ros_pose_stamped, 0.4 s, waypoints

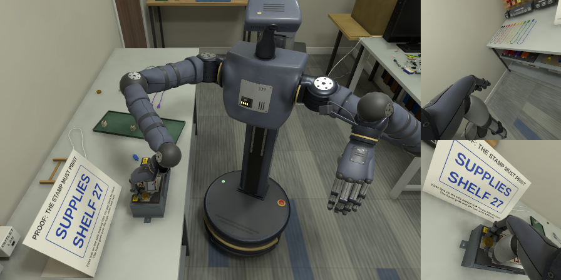R 583 -208 923, 0 2 -100, 20 -98 -2, 16, tips 14 32 124, 24 64 125, 5 62 125, -10 43 56, -22 42 51. L 460 339 1114, 0 0 -100, -100 0 0, 96, tips 15 12 123, 21 -106 124, 4 -106 125, -12 -107 122, -28 -104 102. Base. Camera 998 241 1690, -66 -32 -67, -44 90 0
right_pose: {position: {x: 0.5827, y: -0.2083, z: 0.9225}, orientation: {x: -0.995, y: -0.099, z: -0.002, w: 0.012}}
right_gripper: {position: 0.0163}
right_thumb: {thumb_x: 0.0137, thumb_y: 0.0321, thumb_z: 0.1240}
right_index: {index_x: 0.0237, index_y: 0.0644, index_z: 0.1254}
right_middle: {middle_x: 0.0054, middle_y: 0.0624, middle_z: 0.1248}
right_ring: {ring_x: -0.0097, ring_y: 0.0433, ring_z: 0.0557}
right_little: {little_x: -0.0220, little_y: 0.0420, little_z: 0.0511}
left_pose: {position: {x: 0.4597, y: 0.3388, z: 1.1144}, orientation: {x: 0.707, y: -0.707, z: 0.000, w: 0.000}}
left_gripper: {position: 0.0960}
left_thumb: {thumb_x: 0.0151, thumb_y: 0.0120, thumb_z: 0.1231}
left_index: {index_x: 0.0211, index_y: -0.1057, index_z: 0.1242}
left_middle: {middle_x: 0.0040, middle_y: -0.1062, middle_z: 0.1253}
left_ring: {ring_x: -0.0125, ring_y: -0.1069, ring_z: 0.1215}
left_little: {little_x: -0.0281, little_y: -0.1044, little_z: 0.1022}
base: {forward: 0.0000, left: 0.0000, turn_left: 0.000}

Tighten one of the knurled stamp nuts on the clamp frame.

right_pose: {position: {x: 0.5845, y: -0.2091, z: 0.9226}, orientation: {x: -0.918, y: -0.397, z: 0.004, w: 0.012}}
right_gripper: {position: 0.0242}
right_thumb: {thumb_x: 0.0142, thumb_y: 0.0289, thumb_z: 0.1243}
right_index: {index_x: 0.0238, index_y: 0.0680, index_z: 0.1255}
right_middle: {middle_x: 0.0054, middle_y: 0.0663, middle_z: 0.1250}
right_ring: {ring_x: -0.0102, ring_y: 0.0429, ring_z: 0.0557}
right_little: {little_x: -0.0214, little_y: 0.0412, little_z: 0.0517}
left_pose: {position: {x: 0.4605, y: 0.3385, z: 1.1141}, orientation: {x: 0.707, y: -0.707, z: 0.000, w: 0.000}}
